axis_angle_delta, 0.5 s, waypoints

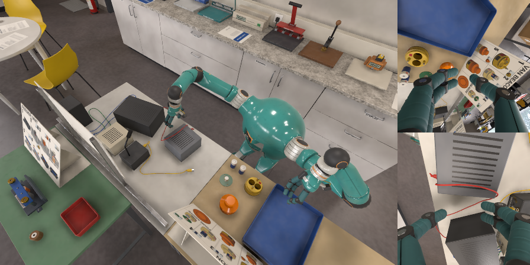R 542 -304 1032, 3 -9 -100, 95 32 0, 59, tips 0 -39 137, 12 38 139, -12 38 138. L 402 378 1159, 47 0 -88, 69 62 37, 20, tips 0 19 146, 12 -18 146, -12 -18 146. Base. Camera 864 373 1931, -35 -48 -81, -83 56 3

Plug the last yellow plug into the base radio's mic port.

right position: 1.8 8.9 0.0; rotation: -0.03 0.01 -1.00 36.2; gripper: 6.0; thumb: 0.0 0.0 0.0; index: 0.0 0.1 -0.1; middle: 0.0 0.1 0.0
left position: 0.0 -0.1 0.0; gripper: 2.1; thumb: 0.0 0.0 -0.1; index: 0.0 0.0 0.0; middle: 0.0 -0.1 0.0
base: 0.0 0.0 0.0
